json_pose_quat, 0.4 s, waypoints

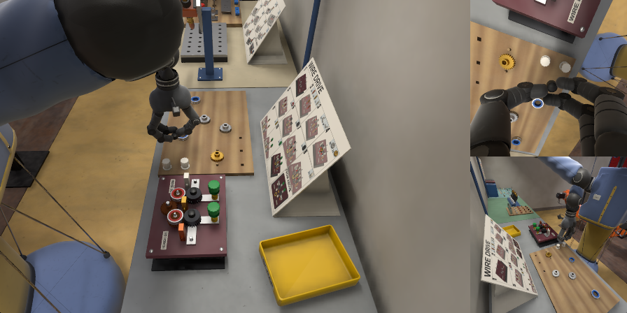R 628 8 102, -1 -1 -100, -100 -1 1, 1, tips 0 -13 157, 15 21 161, -15 1 156. Base. Camera 590 -725 730, 21 68 -71, 96 -29 1
{"arm": {"position": [0.628, 0.008, 0.102], "rotation": [0.006, 0.710, -0.705, 0.000], "gripper": 0.001, "thumb": [0.000, -0.013, 0.157], "index": [0.015, 0.021, 0.161], "middle": [-0.015, 0.001, 0.156]}, "base": [0.000, 0.000, 0.000]}

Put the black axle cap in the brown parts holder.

{"arm": {"position": [0.634, 0.024, 0.020], "rotation": [0.002, 0.613, -0.790, 0.002], "gripper": 0.000, "thumb": [0.000, -0.012, 0.156], "index": [0.015, 0.019, 0.160]}}
